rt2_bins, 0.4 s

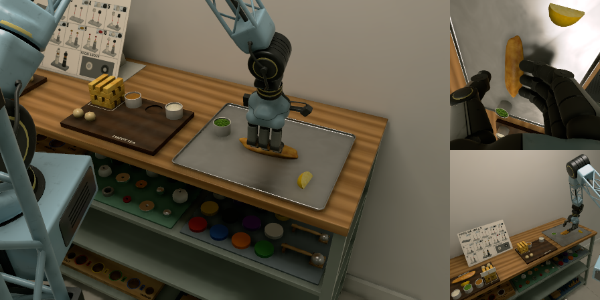R 553 -429 922, 22 -5 -97, -94 25 -22, 58, tips 0 -83 176, 30 -2 170, 0 -1 171, -30 -2 169. Camera -404 -405 1600, 80 8 -60, 10 -99 1

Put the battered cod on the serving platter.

0 128 127 122 128 128 127 164 128 128 128 128 126 126 128 126 125 128 126 126
